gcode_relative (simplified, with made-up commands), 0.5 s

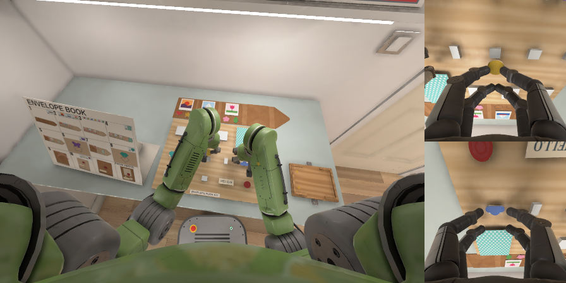R 383 -141 40, 20 -2 -98, 13 99 0, 39, tips 18 -28 147, 18 28 147, -18 28 147, -18 -28 147. L 428 16 61, 20 -3 -98, 13 99 0, 16, tips 18 15 147, 18 -17 147, -18 -6 146, -18 7 146. Base. Head 0 60. Camera 96 0 688, 50 0 -87, 0 -100 0

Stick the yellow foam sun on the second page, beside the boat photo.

T1 G91 G1 X0.8 Y-0.3 Z-0.4
T2 G91 G1 X109.4 Y-5.4 Z1.1 A0.2 B0.1 C0.5 S0.7
T2 M100 (thumb) 0.0 -2.8 -0.8
T2 M100 (index) 0.0 3.2 -1.9
T2 M100 (middle) 0.0 2.4 -1.6
T2 M100 (ring) 0.0 -2.4 -1.7
